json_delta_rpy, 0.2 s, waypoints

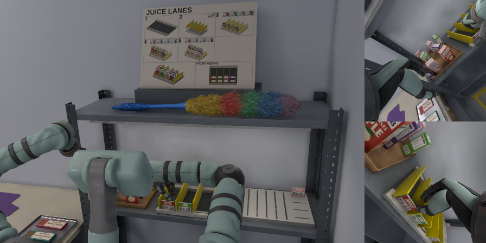R 577 -65 57, 7 -38 -92, 98 -14 14, 16, tips 13 25 104, 18 54 105, 3 54 106. L 491 210 188, 0 0 -100, -99 13 0, 48, tips 12 -9 104, 17 -70 105, 4 -70 105. Base. Camera -410 -249 648, 95 12 -29, 12 -99 -4

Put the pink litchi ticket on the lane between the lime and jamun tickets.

{"right": {"position": {"x": 32.8, "y": -56.6, "z": 15.4}, "grip": 0.21, "thumb": {"thumb_x": -0.2, "thumb_y": -0.2, "thumb_z": 0.0}, "index": {"index_x": 0.0, "index_y": 0.1, "index_z": 0.0}, "middle": {"middle_x": 0.0, "middle_y": -0.5, "middle_z": -0.9}}, "left": {"position": {"x": 0.5, "y": 0.0, "z": -0.4}, "rotation": {"roll": 0.1, "pitch": -0.2, "yaw": -0.5}, "thumb": {"thumb_x": 0.1, "thumb_y": 0.2, "thumb_z": 0.0}, "index": {"index_x": 0.0, "index_y": -0.1, "index_z": 0.0}}, "base": {"forward": 0.0, "left": 0.2, "turn_left": 0.0}}
